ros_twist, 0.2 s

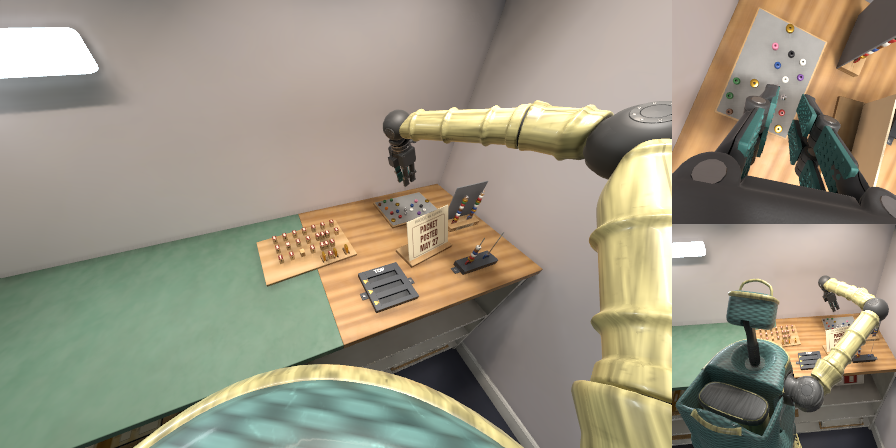R 921 -152 209, 23 -33 -91, -81 -58 0, 23. Base. Camera 133 12 668, 73 10 -68, 14 -99 0

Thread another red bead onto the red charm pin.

twist: {linear: {x: 0.051, y: 0.053, z: -0.214}, angular: {x: 0.02, y: 0.00, z: -0.07}}
gripper: {position: 0.023}
cmd_vel: {linear: {x: 0.000, y: 0.000}, angular: {z: 0.00}}
